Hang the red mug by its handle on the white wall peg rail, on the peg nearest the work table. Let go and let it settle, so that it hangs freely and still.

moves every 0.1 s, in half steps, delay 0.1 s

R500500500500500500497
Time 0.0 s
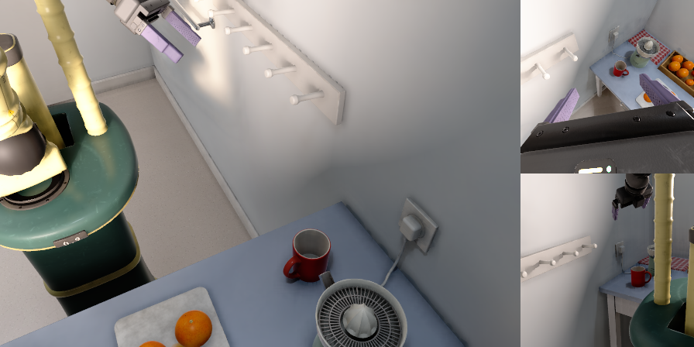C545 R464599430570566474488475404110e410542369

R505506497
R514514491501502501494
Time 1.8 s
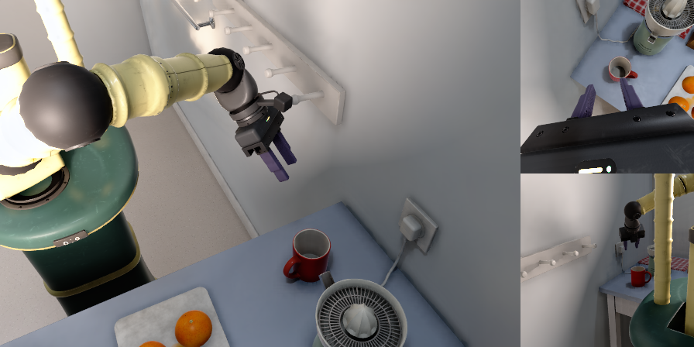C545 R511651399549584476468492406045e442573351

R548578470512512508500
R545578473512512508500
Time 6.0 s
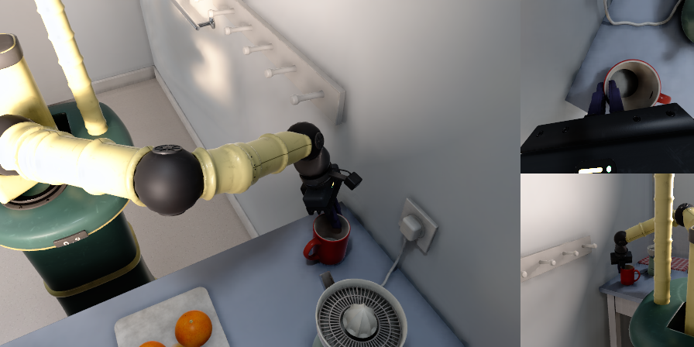C545 R538690400537592485463500407008e464609356

R481460507479474500500e495466509
R478462510477474501500e494462510
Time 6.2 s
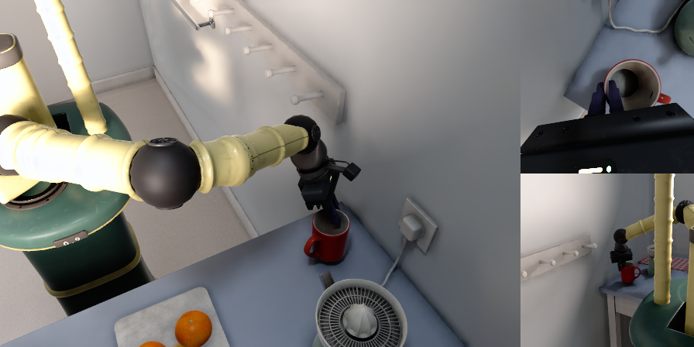C545 R537686400538591482470493405008e463606357

R472464513476472500500e494460513
R470466516476472500500
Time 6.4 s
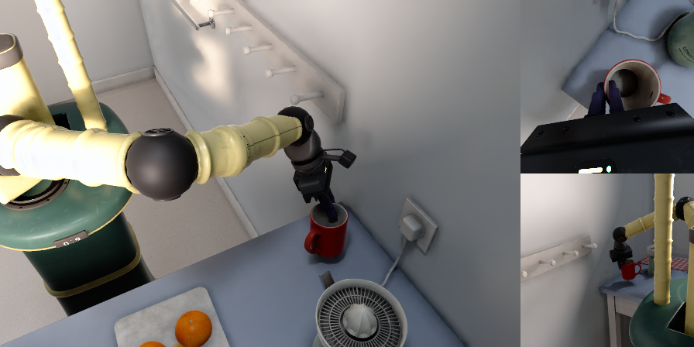C545 R534682401540589478480485403008e463602358

R467468519477472501500
R465468522477472501500
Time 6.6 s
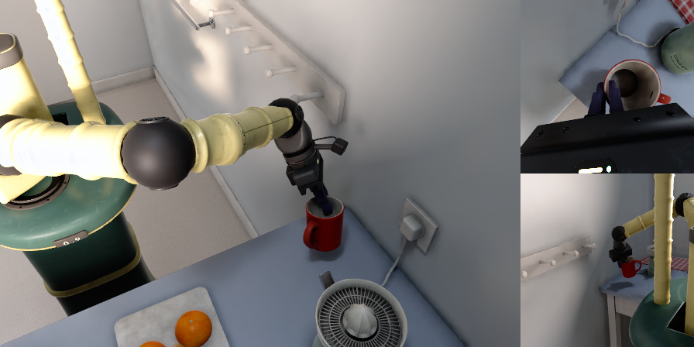C545 R531678403543587475491477403008e462597359

R463470524476472500500
R462470525477472499500
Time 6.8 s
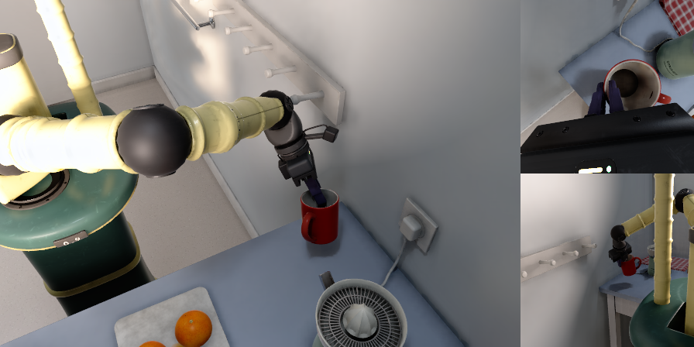C545 R527675405545585473501469405008e461593361

R461472527479472500500
R459474528477472501500
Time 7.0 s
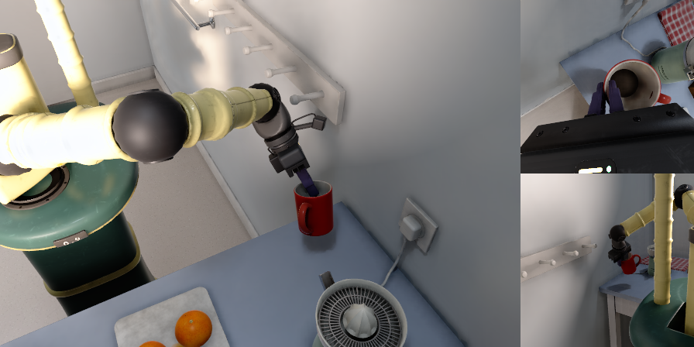C545 R523672408549582471511461409008e460589363

R457474531476474500500
R457474534476474500500
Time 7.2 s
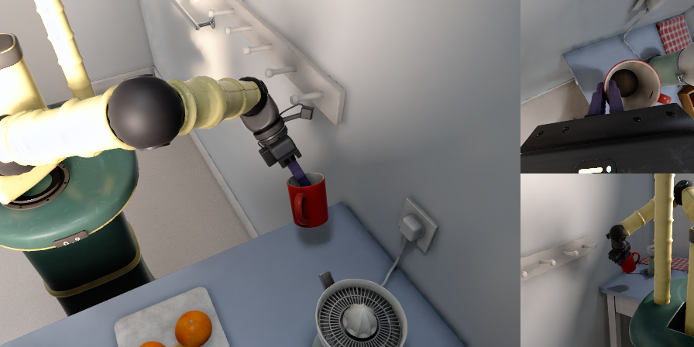C545 R519670410551580469521454414008e459585366

R460476534477472501500
R460478534479472500500
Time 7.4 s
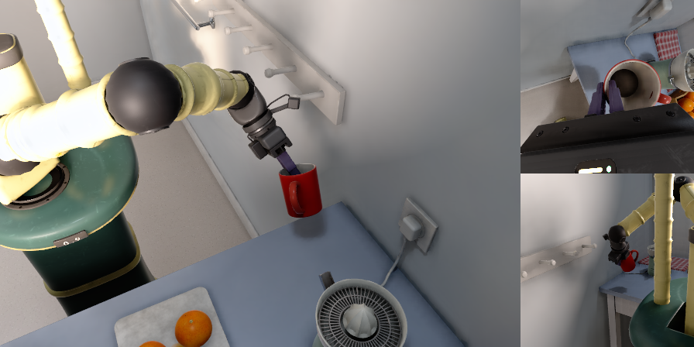C545 R514667414555577467529446421008e458581370

R460480534477472499500
R461482535476472500500e498482536
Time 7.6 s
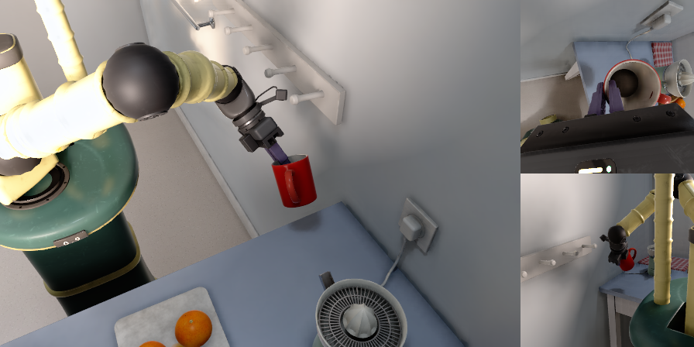C545 R510665418558575468537440429008e458578373

R464482538476474500500
R465482536479474500500
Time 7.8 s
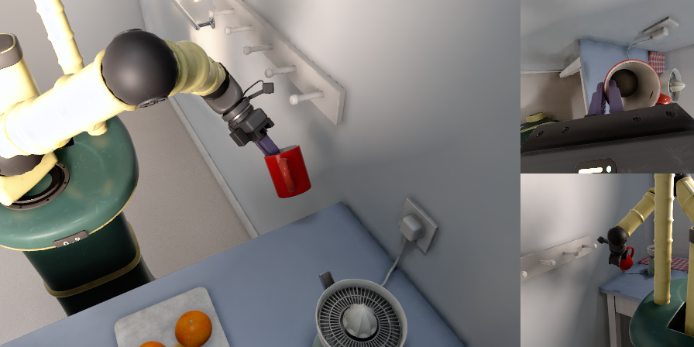C545 R505663422562572468545434439008e457576377

R467482537479472500500
R470484537476472500500
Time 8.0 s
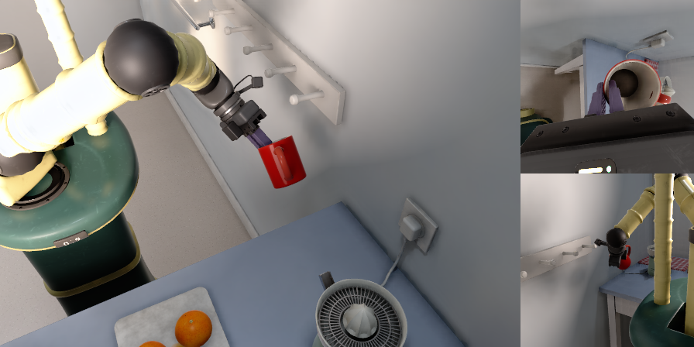C545 R502661426565569468550430450008e457574381

R475486537476472500500
R478486537477472499500
